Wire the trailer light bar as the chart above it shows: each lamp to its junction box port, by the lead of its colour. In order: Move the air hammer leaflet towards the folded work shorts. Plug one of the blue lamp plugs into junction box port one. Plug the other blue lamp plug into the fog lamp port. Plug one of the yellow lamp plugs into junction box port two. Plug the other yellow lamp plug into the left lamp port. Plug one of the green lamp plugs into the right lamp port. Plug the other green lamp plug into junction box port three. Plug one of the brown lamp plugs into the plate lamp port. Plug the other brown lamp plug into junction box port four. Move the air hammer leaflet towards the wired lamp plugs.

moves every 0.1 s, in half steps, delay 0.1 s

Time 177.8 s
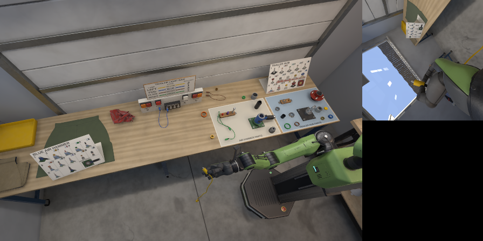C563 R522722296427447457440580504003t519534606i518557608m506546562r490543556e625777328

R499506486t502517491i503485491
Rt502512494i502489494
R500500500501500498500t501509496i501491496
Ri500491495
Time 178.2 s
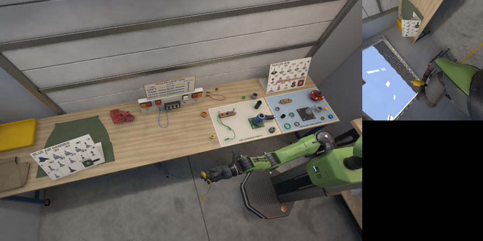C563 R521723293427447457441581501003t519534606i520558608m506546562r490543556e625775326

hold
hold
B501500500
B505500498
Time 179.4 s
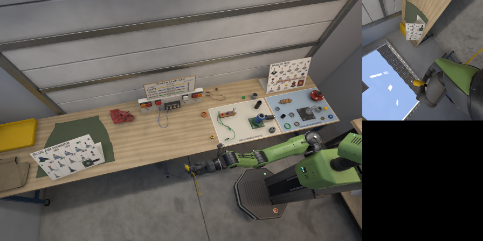C563 R499723302424447461441581505003t519534607i518558608m506546562r490543556e607775329

B558499479
R499500502 B562499477
B565498475
B568498474
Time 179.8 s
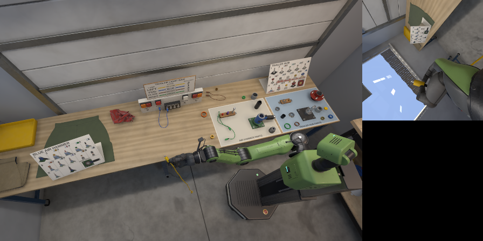C563 R474723314422448466442581509003t519534607i518558608m506546562r490543556e584775334

B571498474
B573498474
B575498473
B576498473
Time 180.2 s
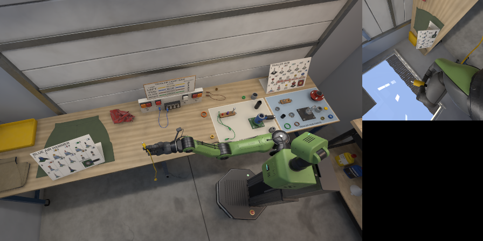C563 R449723329420448471443581513003t519534607i518558608m506546562r490543556e557775342

B576498472
B575498472
B574498473
Rt500509496 B572498474
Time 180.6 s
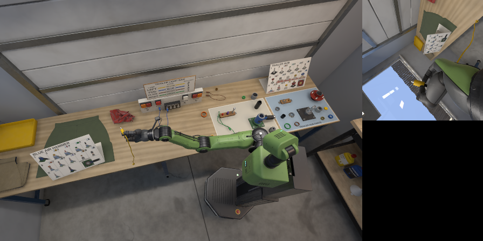C563 R418723349418448478444581517003t519534607i518558608m506546562r490543556e528775353

B570498474
B568498475
B565498477
B561499479
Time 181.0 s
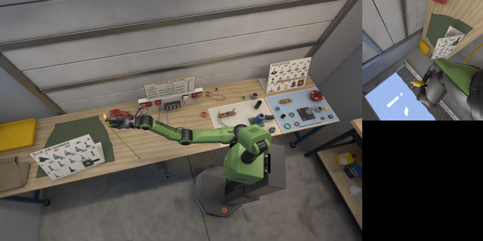C563 R389723373416448485446581522003t518534607i518558608m506546562r490543556e502775366

B556499480
B552499480
B547499482
R502498499 B541499485
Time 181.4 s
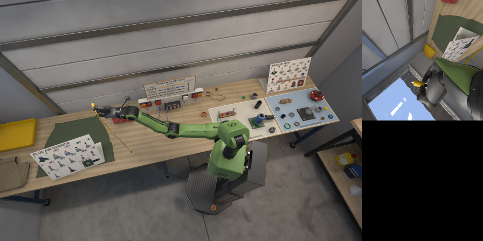C563 R370723390415448490447581525003t518534607i518558608m506546562r490543556e481775377

B535499487
B529499490
B523500493
B516500495
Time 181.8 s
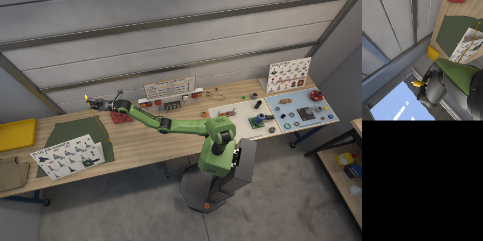C563 R359723402415448494448581527003t518534607i518558608m506546562r490543556e469775385

B509500496
hold
hold
hold
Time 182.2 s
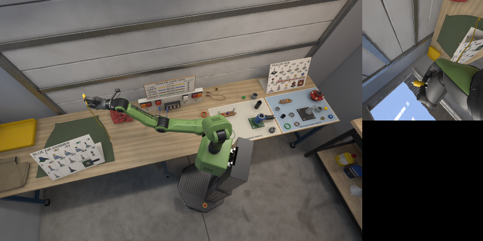C563 R356723404415448494448581527003t518534607i518558608m506546562r490543556e465775387

hold
hold
hold
hold
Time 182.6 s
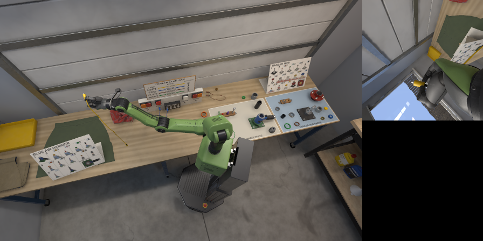C563 R357723404415448494448581528003t518534607i518558608m506546562r490543556e465775387

hold
hold
hold
hold
